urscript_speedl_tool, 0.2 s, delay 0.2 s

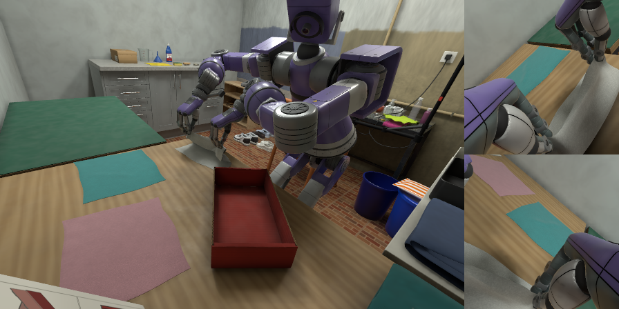R -148 331 810, -3 100 -4, -66 -5 -75, 0, tips 12 38 124, 21 49 125, 4 51 126, -13 47 122. L -21 328 712, -6 100 -1, 94 6 33, 0, tips 14 -39 125, 20 -52 126, 3 -50 125, -13 -47 121. Base. Camera 406, 4 46 89, 100 -8 0

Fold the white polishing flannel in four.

speedl(in_tool([0.001, 0.013, -0.074, 0.06, -0.01, 0.00]), a=5) # right
rq_move(255) # right
set_thumb([0.000, 0.000, 0.000]) # right
set_index([0.000, 0.000, 0.000]) # right
set_middle([0.000, 0.000, 0.000]) # right
set_ring([0.000, 0.000, 0.000]) # right
speedl(in_tool([-0.008, -0.019, -0.078, -0.05, 0.01, 0.01]), a=5) # left
rq_move(255) # left
set_thumb([0.000, 0.000, 0.000]) # left
set_index([0.000, 0.000, 0.000]) # left
set_middle([0.000, 0.000, 0.000]) # left
set_ring([0.000, 0.000, 0.000]) # left
set_base([0.000, 0.000, 0.00])
